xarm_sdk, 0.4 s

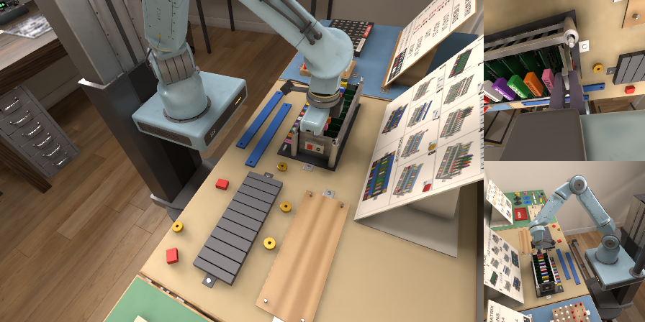R 526 -60 100, 0 0 -100, -2 -100 0, 7. Base. Camera 629 -546 567, -37 53 -76, 88 46 -11
arm.set_servo_cartesian([525.9, -59.6, 99.8, -179.8, 0.2, -0.9])
arm.set_gripper_position(78)
base.move(0.0, 0.0, 0.0)

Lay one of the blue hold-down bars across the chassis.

arm.set_servo_cartesian([526.0, -59.7, 96.8, -179.8, 0.2, -0.9])
arm.set_gripper_position(255)
